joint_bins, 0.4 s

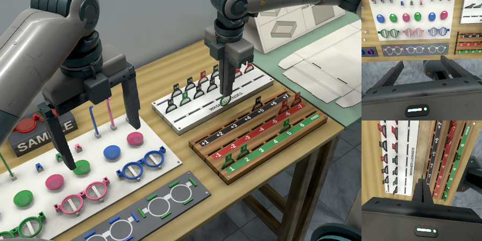R joints 94 35 -85 107 -85 96 -11, 578 -147 105, 1 0 -100, -99 11 -1, 2. L joints 115 48 -87 111 114 -103 67, 511 247 264, 0 0 -100, 0 -100 0, 128. Torso joints 604. Base. Camera 49 437 771, 56 -45 -70, -66 -75 -5

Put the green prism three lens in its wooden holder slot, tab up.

126 133 125 186 128 120 180 0 128 128 128 127 128 128 128 255 127 128 128 128
